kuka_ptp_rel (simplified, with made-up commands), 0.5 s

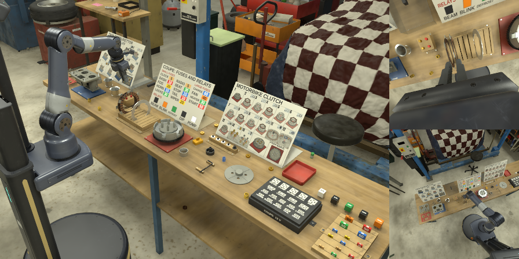R joints -14 22 82 -3 63 15, 526 104 243, 22 0 -97, 0 -100 0, 14. Torso joints 528. Base. Camera -509 -1438 1099, 60 59 -55, 70 -72 0

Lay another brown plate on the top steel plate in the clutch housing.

PTP_REL {A1 1.50, A2 11.14, A3 -7.62, A4 2.70, A5 7.73, A6 -2.00}
